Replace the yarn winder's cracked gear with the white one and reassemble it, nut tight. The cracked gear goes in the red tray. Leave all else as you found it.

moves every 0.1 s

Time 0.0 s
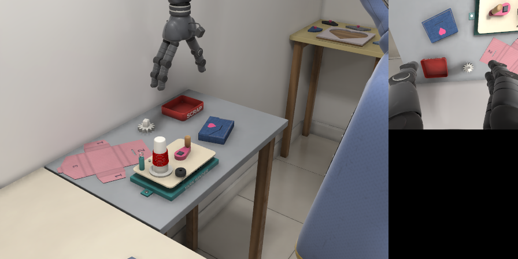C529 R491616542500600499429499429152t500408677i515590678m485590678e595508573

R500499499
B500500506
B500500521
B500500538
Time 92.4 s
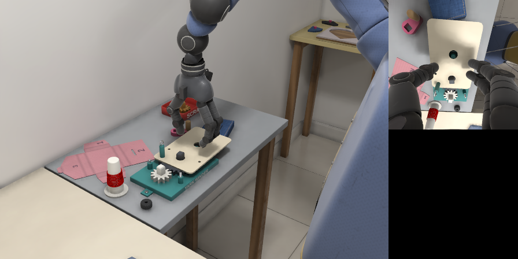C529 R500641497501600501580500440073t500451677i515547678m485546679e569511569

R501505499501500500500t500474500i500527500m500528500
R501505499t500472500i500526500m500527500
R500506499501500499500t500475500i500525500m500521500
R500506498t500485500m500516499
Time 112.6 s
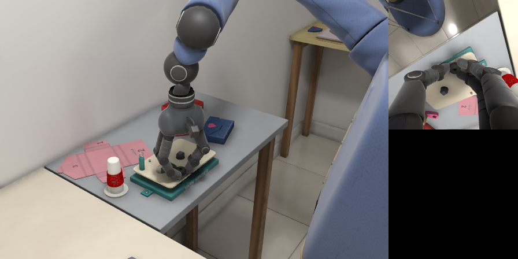C529 R493647465500600500404500473014t500482676i515517677m485518677e542520553

R501499498500516500500
hold
hold
R500498499500498500500t500510497i500492498m500491497
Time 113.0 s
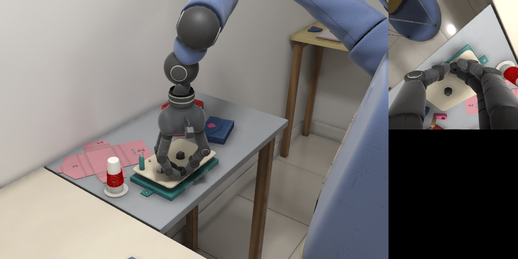C529 R493647465500600500402500481014t500482676i515517677m485519677e542521554

R500497499500494500500t500504499i500497499m500497499
R500496499500482500500t500499500i500501500m500501500e504493497
R500494500501469500500t500498500i500502500m500502500
R500494500501459500500t500497500i500503500m500503500
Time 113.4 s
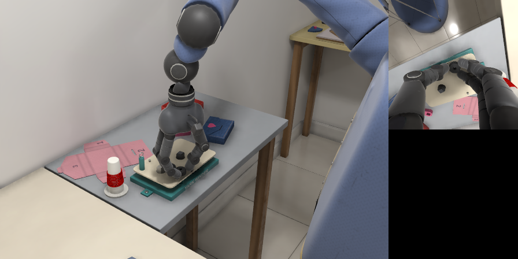C529 R493645465500600501413500451018t500480677i515520678m485520678e543519552

R500496500500454499500t500496499i500503499m500504499e505490497
R500498500500452499500t500495500i500504500m500505500e505490496
R499498499500451500500m500505500
R499499499500450500500i500503500m500502500e504492495
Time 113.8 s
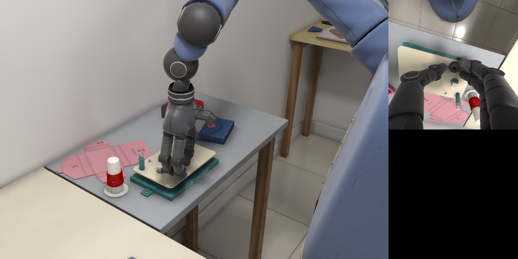C529 R493645465500600500466500406027t500475677i515523678m485526678e545514550

R499499500500450499500i500502500
R499499499500451499500t500499500m500499500e504490493
R499499499500451500500m500499501
R499499498500451500500e504490493
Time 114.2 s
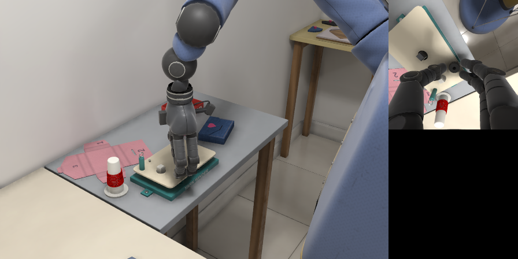C529 R492645465500600500537500407029t500474677i515525678m485525678e547510547

R499499498500451500500
R499499498500451500500e504490491
R500499498500451500500
R500498498500451500500e504490491
